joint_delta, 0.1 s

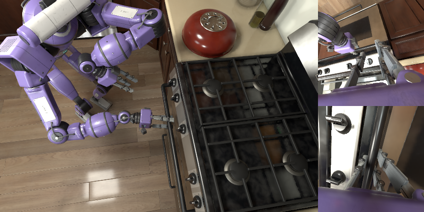R joints 65 37 -41 99 -19 -23 -28, 740 72 751, 82 57 -9, -7 -6 -100, 22. L joints 139 45 -89 136 -101 115 -25, 484 53 886, 56 42 -72, -60 80 0, 36. Torso joints 252. Camera 886 -315 1800, -21 36 -91, 80 60 5

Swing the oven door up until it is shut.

R497495507497493507502522 L500500500500499500500500
